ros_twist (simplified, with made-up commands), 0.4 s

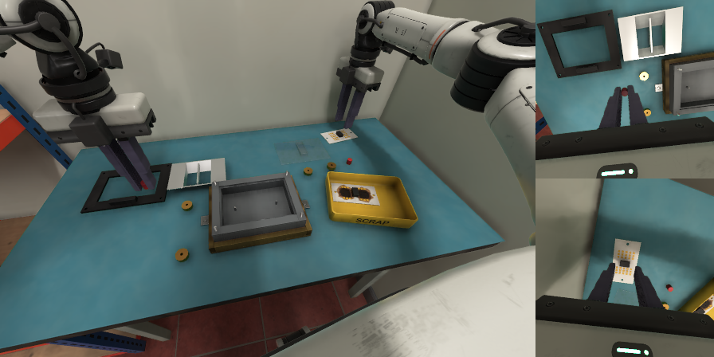R 598 -462 60, 0 0 -100, -100 3 0, 40. L 483 104 108, 0 0 -100, -18 -98 0, 13. Base. Camera 144 -28 407, 64 -24 -73, -36 -93 0

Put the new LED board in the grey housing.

right_twist: {linear: {x: 0.000, y: -0.001, z: -0.016}, angular: {x: 0.00, y: 0.00, z: 0.00}}
right_gripper: {position: 0.040}
left_twist: {linear: {x: 0.000, y: 0.000, z: 0.000}, angular: {x: 0.00, y: 0.00, z: 0.00}}
left_gripper: {position: 0.000}
cmd_vel: {linear: {x: 0.000, y: 0.000}, angular: {z: 0.000}}
